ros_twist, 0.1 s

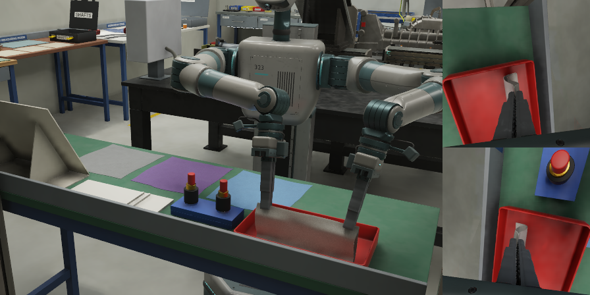R 757 132 99, 36 7 -93, -93 13 -35, 3. L 786 339 98, 32 -17 -93, 93 -13 34, 2. Base. Camera 1837 371 645, -89 -30 -34, -32 95 1

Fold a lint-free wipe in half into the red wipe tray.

right_twist: {linear: {x: -0.054, y: 0.006, z: -0.048}, angular: {x: 0.00, y: 0.00, z: 0.00}}
right_gripper: {position: 0.003}
left_twist: {linear: {x: -0.050, y: 0.009, z: -0.054}, angular: {x: 0.00, y: 0.00, z: 0.00}}
left_gripper: {position: 0.003}
cmd_vel: {linear: {x: 0.000, y: 0.000}, angular: {z: 0.00}}
